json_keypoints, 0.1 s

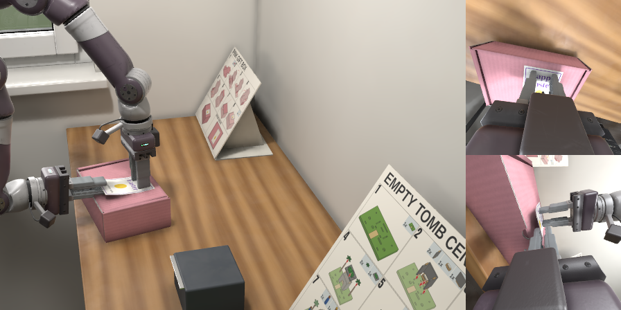R 456 30 942, 93 34 -11, 11 3 99, 10. L 545 64 938, 1 0 -100, 35 -94 0, 30. Base. Camera 603 -1244 1673, 10 88 -46, 99 -11 1
{"right": {"points": [344.3, -10.0, 955.7, 454.8, 30.0, 927.3, 458.1, 30.9, 956.9]}, "left": {"points": [542.7, 63.3, 1057.6, 553.2, 40.2, 937.7, 535.8, 86.8, 937.5]}, "base": [0.0, 0.0, 0.000]}

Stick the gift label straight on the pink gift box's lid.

{"right": {"points": [334.9, -13.8, 958.1, 445.3, 26.3, 929.3, 448.7, 27.2, 959.2]}, "left": {"points": [542.7, 64.0, 1053.6, 552.6, 40.4, 933.8, 535.3, 87.0, 933.5]}, "base": [0.1, 0.1, 0.000]}
